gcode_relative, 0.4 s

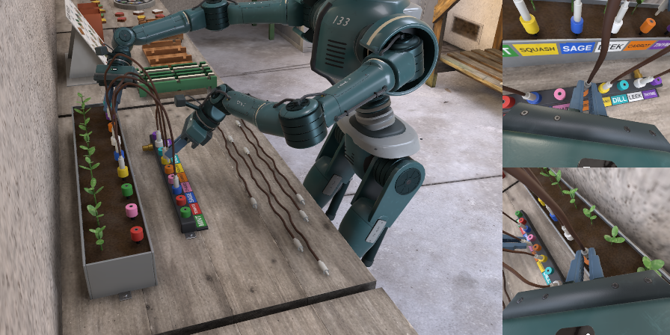R 683 -178 156, 32 63 -70, 89 -46 -1, 11. L 554 2 92, 67 -23 -71, -33 -94 -1, 11. Base. Camera 729 1196 744, -27 -82 -51, -95 31 0

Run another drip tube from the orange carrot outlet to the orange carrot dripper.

T1 G91 G1 X-2.3 Y-0.6 Z-11.7 A0.0 B0.0 C0.0 S0.0
T2 G91 G1 X-0.9 Y-0.2 Z-13.5 A0.0 B0.0 C0.0 S0.2
